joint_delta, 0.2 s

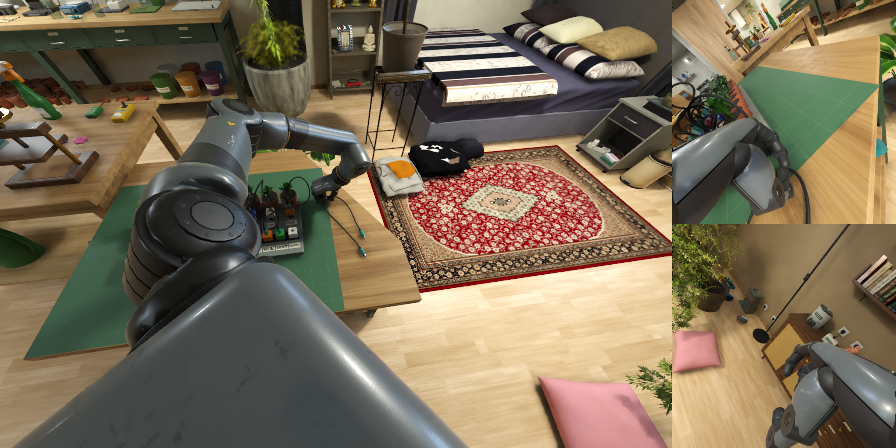R joints 135 94 -131 121 -90 106 -40, 391 -338 297, -1 0 -100, -20 -98 0, 28, tips 17 16 108, 27 77 109, 6 44 75, -13 40 67. L joints 55 69 -81 71 -108 91 -31, 474 457 5, 1 0 -100, 66 -75 0, 0, tips 18 -38 108, 24 -50 109, 6 -45 63, -14 -43 56. Torso joints 620. Base. Head 43 54. Camera 103 50 624, 42 40 -81, 68 -73 0

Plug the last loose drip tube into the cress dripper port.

R500500500500500500500501t500500500i500500500m500500500r500500500 L499497500497499498500500t500500498i500498497m500501505r500501505 B500500500
